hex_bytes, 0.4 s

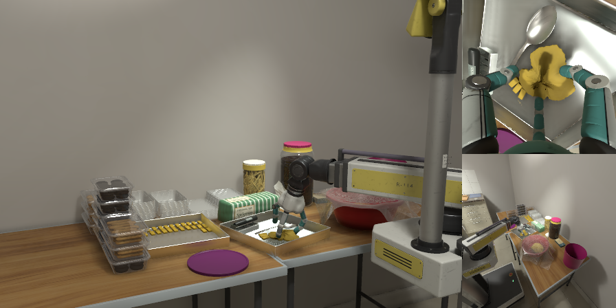R 180 581 1656, -21 93 29, 55 36 -75, 75, tips 0 -46 146, 39 23 146, -39 23 147. Camera 614, 0 19 98, 100 1 0

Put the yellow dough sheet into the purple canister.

7FF81E843701801800771800800800800800800800800800
